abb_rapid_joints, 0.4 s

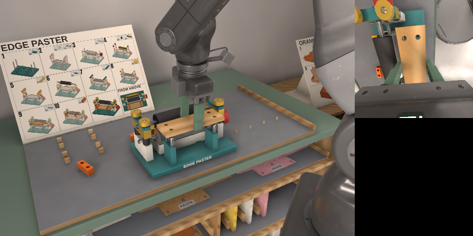R joints 7 28 109 -3 39 119, 434 -118 949, 6 -4 -100, -84 54 -7, 53. Torso joints 486. Base. Camera 122 483 1319, 44 -76 -48, -87 -49 -4
MoveAbsJ [6.7,28.3,109.1,-3.3,38.9,118.5], vmax, fine, tool0;
g_MoveTo 53.1;
Set_torso [486.0];
Set_base [0.0,0.0,0.0];

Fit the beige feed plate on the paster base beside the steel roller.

MoveAbsJ [6.9,29.0,109.2,-3.2,38.0,118.4], vmax, fine, tool0;
g_MoveTo 43.2;
